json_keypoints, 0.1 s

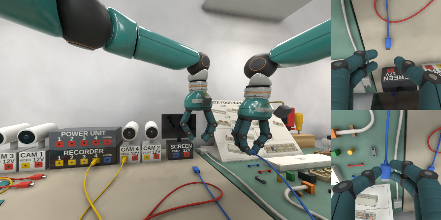R 549 -202 949, 7 5 -100, -24 97 3, 12, tips 0 -15 145, 12 14 146, -12 14 147. L 575 -54 975, 6 -1 -100, -11 99 -2, 27, tips 0 22 146, 12 -22 146, -12 -21 147. Base. Head 7 0. Camera 194 11 1063, 99 12 0, 12 -99 0
{"right": {"points": [540.2, -208.2, 1068.6, 552.9, -217.3, 948.6, 545.1, -186.0, 949.7], "thumb": [0.0, -15.4, 144.9], "index": [11.5, 14.4, 146.1], "middle": [-11.5, 13.6, 146.8]}, "left": {"points": [567.5, -52.3, 1095.1, 572.6, -30.5, 974.9, 577.6, -77.0, 975.7], "thumb": [0.0, 22.4, 145.5], "index": [11.5, -21.7, 146.2], "middle": [-11.5, -21.4, 146.6]}, "base": [0.0, 0.0, 0.000], "head": [0.119, 0.001]}

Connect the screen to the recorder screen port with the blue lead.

{"right": {"points": [541.3, -208.0, 1067.9, 552.5, -211.2, 948.0, 547.6, -191.8, 948.7], "thumb": [0.0, -1.5, 139.0], "index": [11.5, 4.1, 142.0], "middle": [-11.5, 1.4, 141.9]}, "left": {"points": [571.4, -50.9, 1049.6, 576.2, -29.1, 929.4, 582.2, -75.3, 930.3], "thumb": [0.0, 22.5, 145.5], "index": [11.5, -21.8, 146.2], "middle": [-11.5, -21.1, 146.5]}, "base": [-0.1, 0.1, 0.000]}
